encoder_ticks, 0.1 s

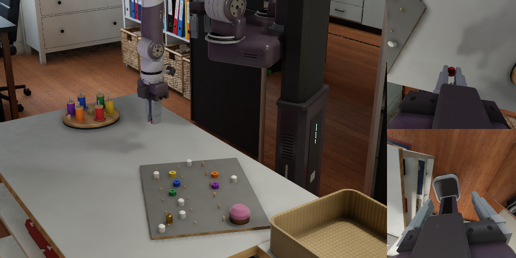R joints -14 5 30 121 0 24 14, 327 -123 217, 0 0 -100, 0 -100 0, 94. L joints 69 28 35 111 -2 5 4, 163 466 94, 0 0 -100, 95 -31 0, 18. Torso joints 803. Base. Camera -808 1871 789, 47 -79 -39, -86 -50 -1
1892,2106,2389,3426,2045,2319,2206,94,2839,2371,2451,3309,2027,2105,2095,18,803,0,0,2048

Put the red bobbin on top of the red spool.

1892,2106,2389,3426,2047,2319,2205,94,2725,2376,2431,3289,2046,2140,2138,0,803,0,0,2048
